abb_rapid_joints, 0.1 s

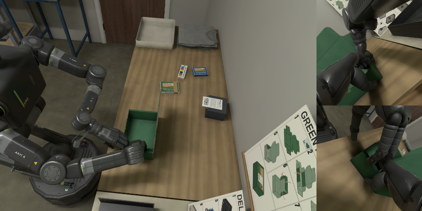R joints 66 19 -46 51 79 -86 -90, 600 -145 824, 19 -4 -98, -26 96 -9, 3, tips 16 37 124, 20 57 126, 5 54 125, -12 48 120, -27 51 109. L joints 70 0 -85 92 11 -85 76, 506 -140 879, 33 -1 -94, -92 21 -32, 57, tips 15 -11 124, 20 -84 125, 4 -83 125, -13 -83 122, -27 -84 110. Torso joints 264. Base. Camera 700 -602 1822, -2 62 -78, 100 9 4
T_ROB_R: MoveAbsJ [65.8,18.9,-45.7,50.6,79.5,-85.8,-89.7], vmax, fine, tool0;
T_ROB_R: g_MoveTo 3.0;
T_ROB_R: Set_thumb [16.0,37.3,123.8];
T_ROB_R: Set_index [19.7,57.0,125.9];
T_ROB_R: Set_middle [5.1,53.7,124.9];
T_ROB_R: Set_ring [-12.4,48.4,119.8];
T_ROB_R: Set_little [-27.1,51.1,109.3];
T_ROB_L: MoveAbsJ [70.2,-0.3,-85.4,91.6,11.4,-84.9,76.2], vmax, fine, tool0;
T_ROB_L: g_MoveTo 56.8;
T_ROB_L: Set_thumb [15.1,-11.2,124.1];
T_ROB_L: Set_index [20.4,-83.6,124.6];
T_ROB_L: Set_middle [3.7,-82.5,125.0];
T_ROB_L: Set_ring [-12.8,-83.3,121.5];
T_ROB_L: Set_little [-27.3,-84.4,109.5];
Set_torso [264.1];
Set_base [0.0,0.0,0.0];

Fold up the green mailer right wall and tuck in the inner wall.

T_ROB_R: MoveAbsJ [66.1,18.7,-45.8,50.0,79.5,-85.9,-90.0], vmax, fine, tool0;
T_ROB_R: g_MoveTo 0.0;
T_ROB_R: Set_thumb [16.0,36.3,123.8];
T_ROB_R: Set_index [20.7,58.0,125.9];
T_ROB_R: Set_middle [5.1,54.7,124.9];
T_ROB_R: Set_ring [-12.4,49.4,119.8];
T_ROB_R: Set_little [-27.1,52.1,109.3];
T_ROB_L: MoveAbsJ [69.3,-0.4,-85.8,90.1,11.8,-83.8,76.0], vmax, fine, tool0;
T_ROB_L: g_MoveTo 56.0;
T_ROB_L: Set_thumb [15.2,-10.9,124.1];
T_ROB_L: Set_index [21.6,-82.0,125.1];
T_ROB_L: Set_middle [4.1,-82.2,125.0];
T_ROB_L: Set_ring [-12.8,-82.8,121.5];
T_ROB_L: Set_little [-27.4,-84.4,109.5];
Set_base [-0.1,0.0,0.0];
